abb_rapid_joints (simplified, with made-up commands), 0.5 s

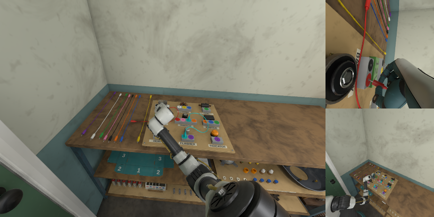R joints 20 27 96 -11 -66 -18, 542 -504 46, 10 -74 -67, 99 9 4, 1, tips 18 34 106, 18 57 108, 6 45 63, -10 43 56, -22 41 51. Torso joints 309. Base. Head -41 34. Camera 90 -63 561, 59 -54 -60, -65 -76 4
MoveAbsJ [20.1,26.6,96.3,-11.1,-65.7,-17.7], v10, fine, tool0;
g_MoveTo 1.4;
Set_thumb [18.1,34.5,105.9];
Set_index [18.4,56.6,108.4];
Set_middle [6.3,45.2,62.6];
Set_ring [-10.1,43.2,55.9];
Set_little [-21.8,41.5,51.0];
Set_torso [308.6];
Set_base [0.0,0.0,0.0];
Set_head [-40.8,33.7];

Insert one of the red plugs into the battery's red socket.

MoveAbsJ [20.4,24.7,96.4,-12.8,-66.2,-18.1], v30, fine, tool0;
g_MoveTo 0.0;
Set_thumb [19.0,45.6,100.9];
Set_index [20.5,45.7,101.5];
Set_middle [6.3,44.4,62.8];
Set_ring [-10.2,43.5,55.7];
Set_little [-21.4,41.3,51.4];
Set_base [-0.1,-0.1,0.0];
